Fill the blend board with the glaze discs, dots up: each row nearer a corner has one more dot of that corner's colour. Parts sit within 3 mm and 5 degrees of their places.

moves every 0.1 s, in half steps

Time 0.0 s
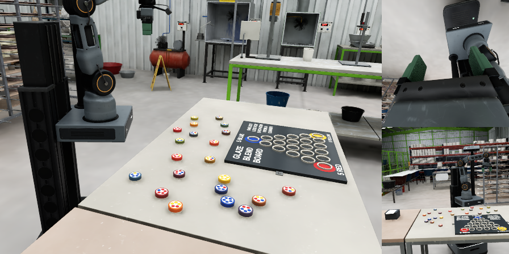C520 R448519615501600500506500400094e390491557

hold
hold
R500502500e499494498
Re498486497
Re498480497
Re495476496
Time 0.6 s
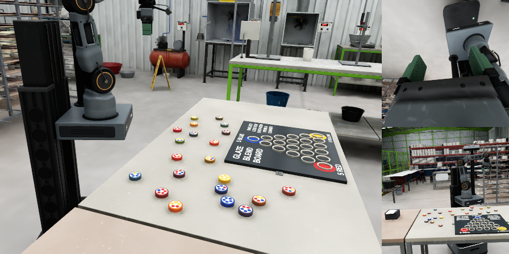C520 R448520615501600500507500400094e390488556

Re495470496
Re495466496
Re495462496
Re495460496
Re495458496
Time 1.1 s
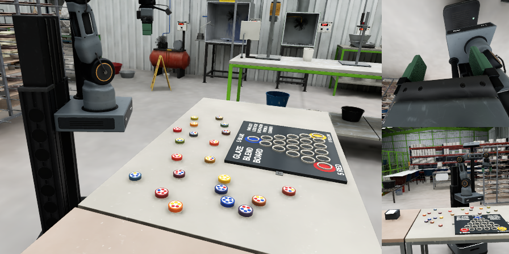C520 R448520615501600500507500400094e389479555

Re498458497
Re498458497
R499500498e499458498
Re499458498
Re500462500
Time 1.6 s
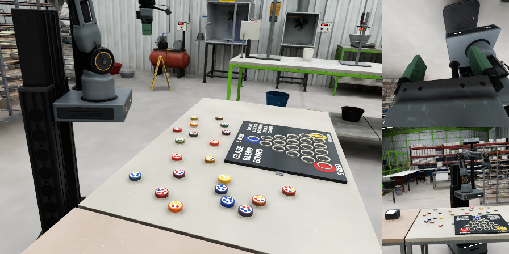C520 R448520615501600500507500400094e389468555

Re501466502
Re501474502
R500498500e501480502
Re501486502
hold
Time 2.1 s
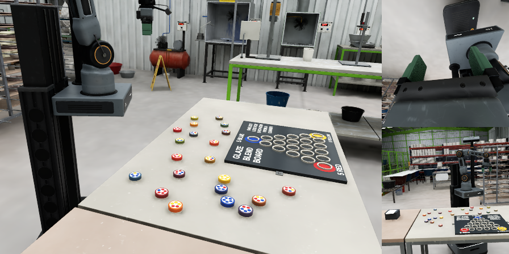C520 R448520615501600500507500400094e389462555

hold
hold
hold
R515514497500502500460
R531534492500506500460
R544558473500508500460
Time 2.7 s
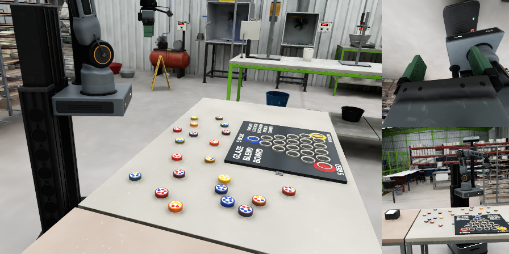C520 R451523614501600500505500400094e390461557

R550570452500510500500
R548578439500510500500
R545580434499510498500
R541580432499510498500
R540580430499510498461
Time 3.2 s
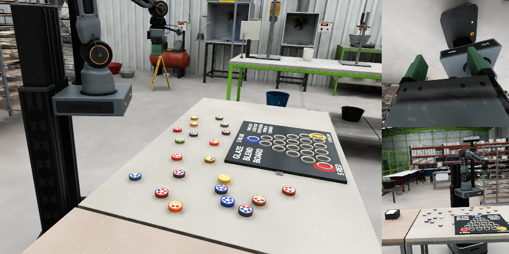C520 R463543600500600500496500400082e394460563

R538578431500510500500
R537580430500510500500
R534580429499510498500
R533578427499510498500
R533580427499512498500
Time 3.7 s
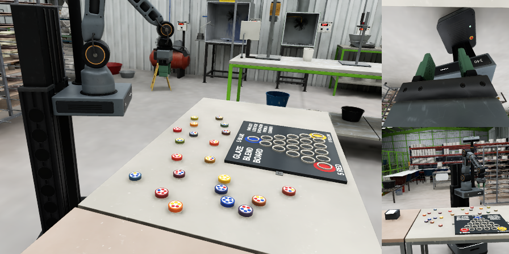C520 R472564582500600500487500401052e408460568

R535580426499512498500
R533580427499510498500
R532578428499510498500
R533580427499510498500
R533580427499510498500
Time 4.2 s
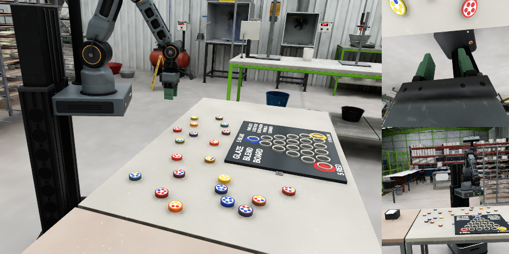C520 R481585563500600501477501403052e431466565

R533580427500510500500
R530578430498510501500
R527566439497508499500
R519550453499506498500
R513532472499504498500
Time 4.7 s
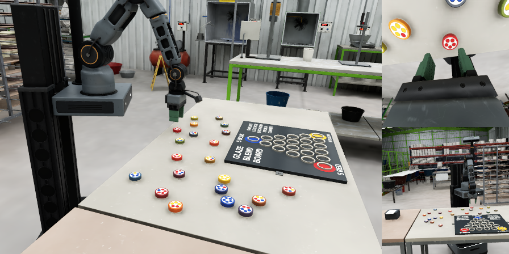C520 R488603547500600500470500405052e449478555

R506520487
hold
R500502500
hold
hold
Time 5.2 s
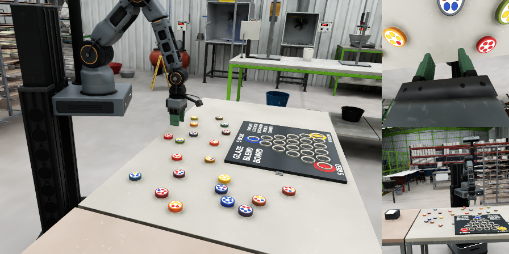C520 R488605545500600500469500405052e451480554

hold
R494500484
R487500470
R483500456
R478500450
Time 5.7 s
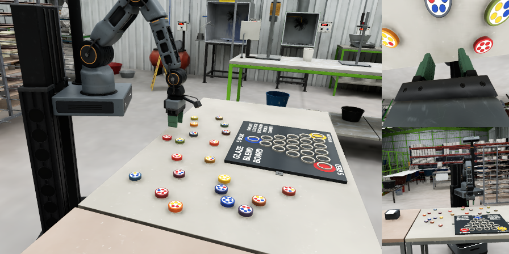C520 R486605540500600500469500405052e450480551

R478500445
R478500445
R481500450
R482500459
R487500470
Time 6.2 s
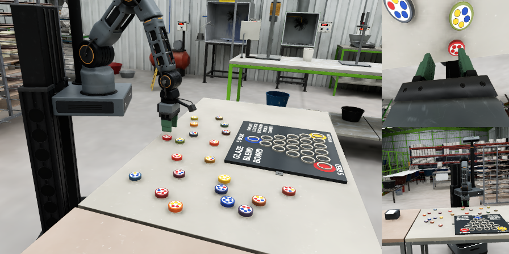C520 R481606526500600500469500405052e447480543

R492500481
R496500491
hold
hold
hold
R498508494
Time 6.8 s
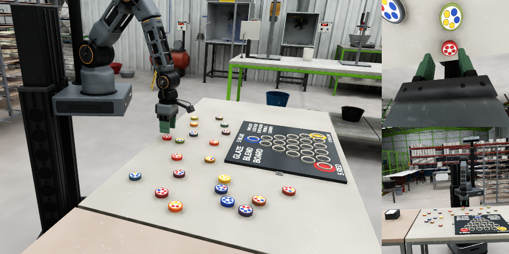C520 R480606524500600500469500405052e447480542

R496518486
R497526485
R498528489500500500491
R499524496
R499520498
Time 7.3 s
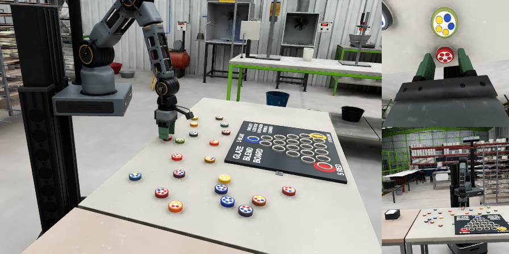C520 R479611521500600500469500405051e450484538

R500510500
R500504500
hold
R500500500500500500483
hold
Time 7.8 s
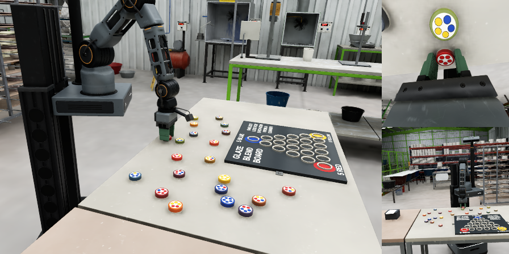C520 R479613521500600500469500405037e450485538

hold
hold
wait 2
R502484499
R506466498
R514450496
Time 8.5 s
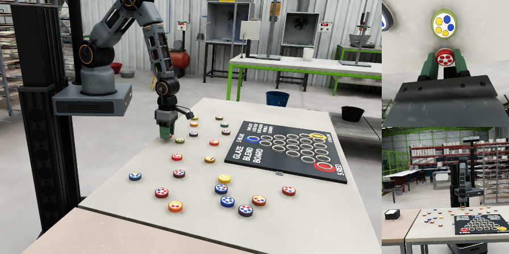C520 R480610521500600500469500405036e449483539

R520450494
R517466493
hold
hold
hold
